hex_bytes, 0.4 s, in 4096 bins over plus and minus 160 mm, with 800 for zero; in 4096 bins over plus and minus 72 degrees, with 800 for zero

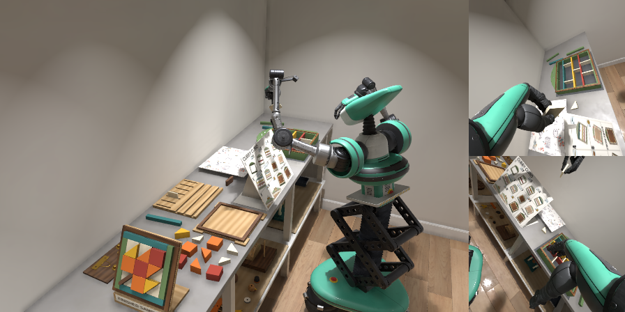R 651 783 2145, 1 100 -1, -100 1 2, 96, tips 15 -12 123, 21 106 124, 4 106 125, -13 107 122, -28 104 102. L 218 671 2029, 0 100 0, 4 0 -100, 3, tips 16 -37 125, 24 -54 126, 6 -55 125, -10 -42 58, -22 -41 52. Base. Camera 1089, 0 43 90, 100 0 0

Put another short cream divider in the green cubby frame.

800800800800800800000800800800800800800800800800800800800800800800800800800800800800FFF8008008008008008008008008008008008008008008009012127FC
